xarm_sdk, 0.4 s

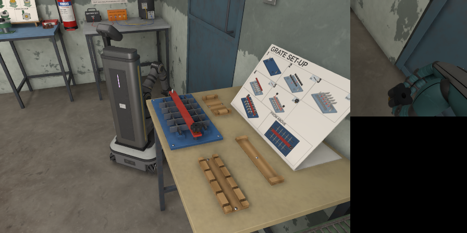R 486 -58 244, 8 25 -96, 87 -48 -5, 26, tips 13 19 104, 20 58 105, 5 58 105. Base. Camera -1284 -801 1408, 77 30 -57, 37 -93 -1
arm.set_servo_cartesian([485.8, -57.8, 244.4, -176.9, -15.0, 60.2])
arm.set_gripper_position(278)
arm.move_thumb(13.1, 19.0, 104.4)
arm.move_index(20.2, 57.8, 105.2)
arm.move_middle(4.7, 58.2, 105.1)
base.move(0.0, 0.0, 0.0)

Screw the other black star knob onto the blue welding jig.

arm.set_servo_cartesian([496.3, -78.7, 352.0, -181.1, -13.4, 54.4])
arm.set_gripper_position(124)
arm.move_thumb(15.0, 38.7, 99.3)
arm.move_index(18.5, 47.4, 102.3)
arm.move_middle(4.8, 50.0, 102.4)
base.move(0.2, 0.0, 0.0)
